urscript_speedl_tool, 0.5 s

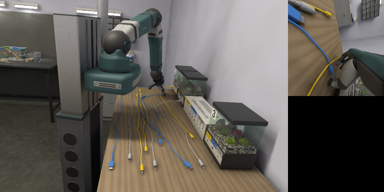R 189 476 1336, 56 83 8, -15 0 99, 16, tips 18 25 107, 17 68 108, 7 44 74. Base. Camera 491, 3 35 94, 100 -8 0

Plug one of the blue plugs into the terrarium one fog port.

speedl(in_tool([0.015, 0.002, 0.027, 0.00, 0.00, 0.00]), a=5)
rq_move(213)
set_thumb([0.000, 0.000, 0.000])
set_index([0.000, 0.000, 0.000])
set_middle([0.000, 0.000, 0.000])
set_base([0.000, 0.000, 0.000])
